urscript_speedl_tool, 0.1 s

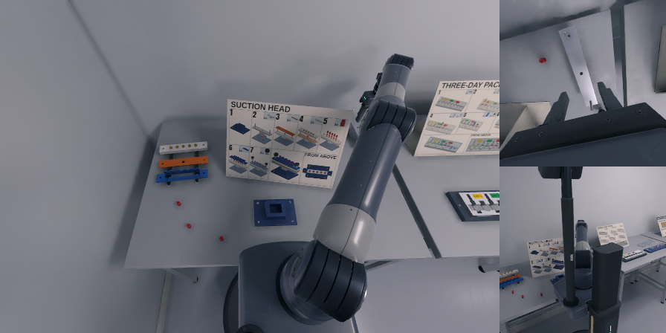R 480 622 657, 0 100 0, 100 0 10, 58. Base. Head -2 56. Camera 744, 0 83 56, 100 0 0

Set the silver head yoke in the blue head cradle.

speedl(in_tool([0.000, -0.002, 0.016, 0.00, 0.00, 0.00]), a=5)
rq_move(122)
set_base([0.000, 0.000, 0.00])
set_head([0.00, 0.00])
